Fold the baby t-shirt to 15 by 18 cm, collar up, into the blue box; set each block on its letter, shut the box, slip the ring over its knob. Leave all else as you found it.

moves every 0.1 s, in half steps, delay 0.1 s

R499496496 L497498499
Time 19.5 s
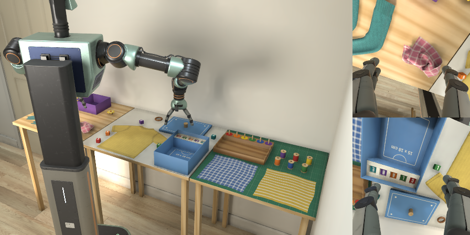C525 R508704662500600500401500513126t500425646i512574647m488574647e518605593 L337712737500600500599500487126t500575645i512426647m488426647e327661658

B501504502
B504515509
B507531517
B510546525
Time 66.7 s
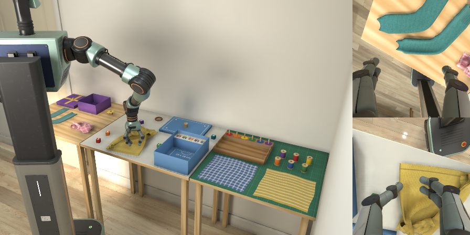C525 R445734652502600500401502516034t500474646i512525647m488525647e466620600 L273712740500600500600500504126t500575645i512426647m488426647e276661661

R495508480
R497502492
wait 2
R499500498
R500504500502504499500
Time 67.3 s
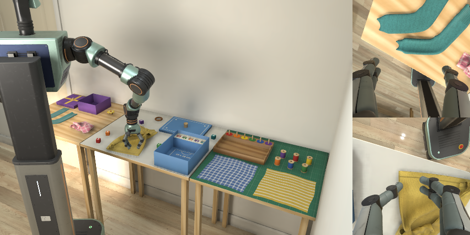C525 R444735649500600500401500516034t500474646i512525647m488525647e465620597 L273712740500600500600500504126t500575645i512426647m488426647e276661661

R500508500502506499500
R500510500500508500500
R500510500500506500500
R501510502500506500500
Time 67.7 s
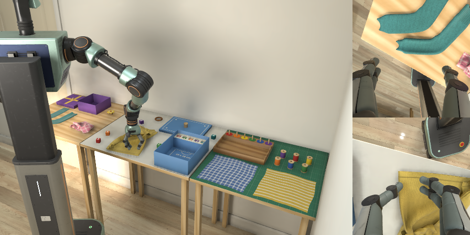C525 R444737649500600500402500519034t500474646i512525647m488525647e464623596 L273712740500600500600500504126t500575645i512426647m488426647e276661661

R501510502500506500500
R500510500500508500500
R500510500500508500500
R500510500500506500500
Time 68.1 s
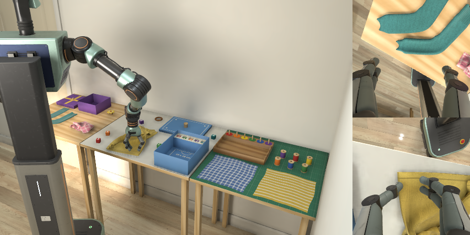C525 R445740649500600500403500524034t500474646i512525647m488525647e461626594 L273712740500600500600500504126t500575645i512426647m488426647e276661661

R500510500500506500500
R502508499500506500500
R500506500
R500506500
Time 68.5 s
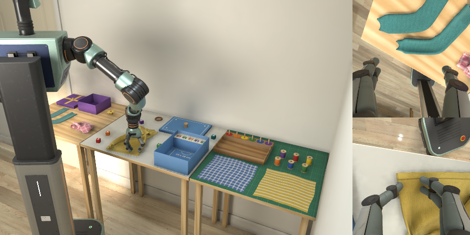C525 R445742650500600500404500528034t500474646i512525647m488525647e459630593 L273712740500600500600500504126t500575645i512426647m488426647e276661661

R499504498
R499504498
R497504499
R497504499
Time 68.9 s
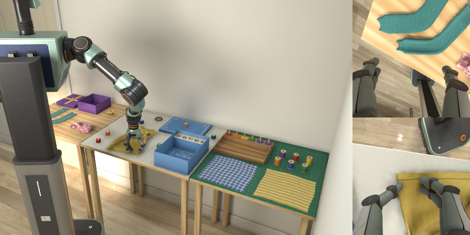C525 R445743650500600500404500529034t500474646i512525647m488525647e457631593 L273712740500600500600500504126t500575645i512426647m488426647e276661661

hold
R499498498
hold
hold
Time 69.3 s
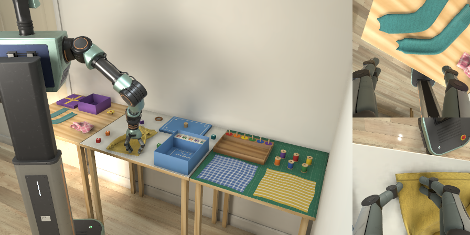C525 R445744650500600500404500529033t500474646i512524646m488525646e457632592 L273712740500600500600500504126t500575645i512426647m488426647e276661661

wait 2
Ri500501501
hold
R499502498m500501501
R499504498
Ri500502500
hold
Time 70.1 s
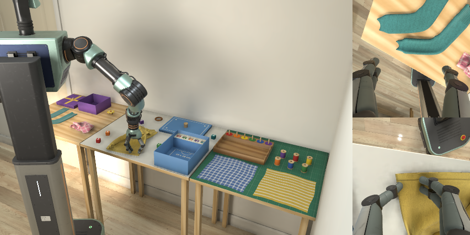C525 R445744650499600500404499529033t500474646i512524647m488524647e457632592 L273712740500600500600500504126t500575645i512426647m488426647e276661661

hold
R499502498t500505500i500496500m500495500
R496504499
R494504500t500505500i500496500m500495500
R493502498t500505500i500496500m500495500
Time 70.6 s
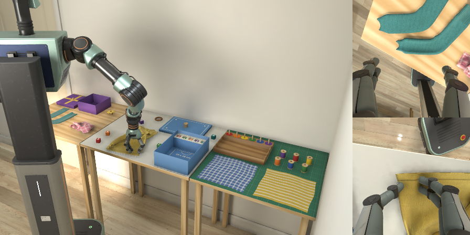C525 R445744650499600500404499529030t500476646i512523646m488523647e456632592 L273712740500600500600500504126t500575645i512426647m488426647e276661661

R493502498t500505500i500496500m500496500
R494504500t500505500i500496501m500496501
R494504500t500505500i500496501m500496501
R494502500t500505500i500496500m500496500
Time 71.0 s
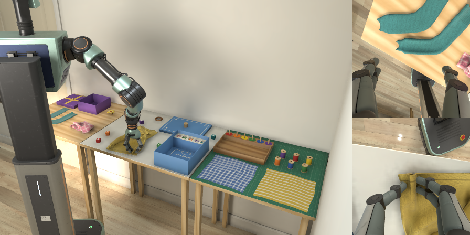C525 R443744651500600500404500529017t500482645i512517646m488516646e455633592 L273712740500600500600500504126t500575645i512426647m488426647e276661661

R494502500t500505500i500496500m500495500
R494504500t500505500i500496500m500496500
R492504501t500505500i500496500m500496500
R491504499t500505500i500496500m500496500
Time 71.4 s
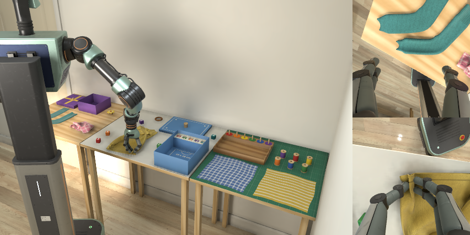C525 R442744651500600500404500529006t500488645i512512646m488511646e454634591 L273712740500600500600500504126t500575645i512426647m488426647e276661661

R493502498t500505500i500496501m500496501
R496502499t500505500i500497501m500497501
R496504499t500500499i500496500m500496500
Rt500500499i500495500m500494500
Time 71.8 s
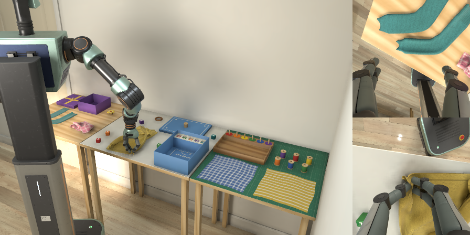C525 R441744651500600500404500529000t500491646i512508647m488507647e453635591 L273712740500600500600500504126t500575645i512426647m488426647e276661661

Rt500500499i500495500
R501504497i500495500m500497500
Rt500509496i500495497m500495497
R503504497t500518492i500489494m500488494
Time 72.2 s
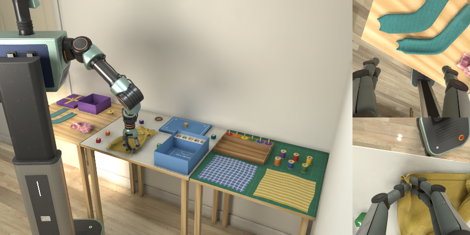C525 R440744652500600500404500529000t500488646i512504647m488504647e453636591 L273712740500600500600500504126t500575645i512426647m488426647e276661661

Rt500526486i500483490m500482490
Rt500526486m500481490
Ri500483491
hold
R499498496
R499492496
